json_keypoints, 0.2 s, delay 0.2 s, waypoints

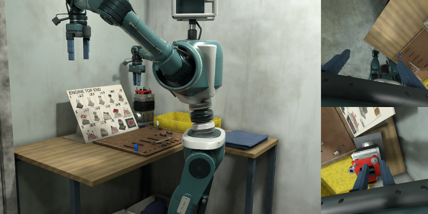R 469 -622 1088, 0 0 -100, 84 -54 0, 26. L 430 231 1283, 0 0 -100, 0 -100 0, 110. Base. Camera -190 1443 1330, 23 -96 -18, -97 -24 2
{"right": {"points": [468.0, -622.2, 1207.9, 449.0, -609.5, 1087.9, 488.0, -634.4, 1088.0]}, "left": {"points": [429.7, 230.6, 1402.7, 429.7, 165.6, 1282.8, 429.6, 295.6, 1282.7]}, "base": [0.0, 0.0, 0.000]}

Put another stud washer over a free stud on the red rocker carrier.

{"right": {"points": [458.5, -601.5, 1222.1, 439.4, -588.8, 1102.1, 478.4, -613.6, 1102.1]}, "left": {"points": [429.6, 230.7, 1402.8, 429.6, 165.7, 1282.8, 429.5, 295.7, 1282.7]}, "base": [0.1, -0.1, 0.000]}
